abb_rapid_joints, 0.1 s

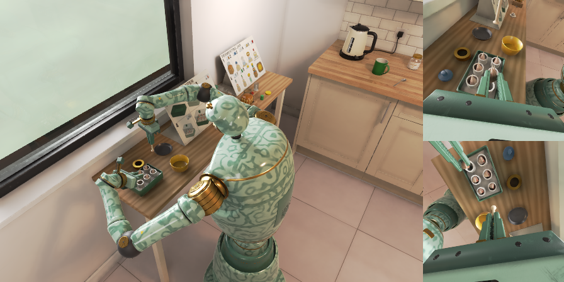R joints 115 5 -92 70 -115 113 132, 547 13 1011, 1 1 -100, 97 -24 1, 4. L joints 59 50 -47 97 -92 79 99, 524 151 913, 4 -83 -56, -100 -4 -1, 16. Torso joints 247. Base. Camera -282 815 1983, 39 -64 -66, -85 -52 0
T_ROB_R: MoveAbsJ [115.1,4.7,-92.3,70.0,-114.8,113.5,131.8], vmax, fine, tool0;
T_ROB_R: g_MoveTo 3.8;
T_ROB_L: MoveAbsJ [59.1,49.6,-46.9,97.4,-92.3,78.9,99.2], vmax, fine, tool0;
T_ROB_L: g_MoveTo 15.9;
Set_torso [246.5];
Set_base [0.0,0.0,0.0];

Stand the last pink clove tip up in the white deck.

T_ROB_R: g_MoveTo 0.2;
T_ROB_L: MoveAbsJ [58.3,49.7,-47.4,96.7,-92.5,78.5,97.9], vmax, fine, tool0;
T_ROB_L: g_MoveTo 10.3;
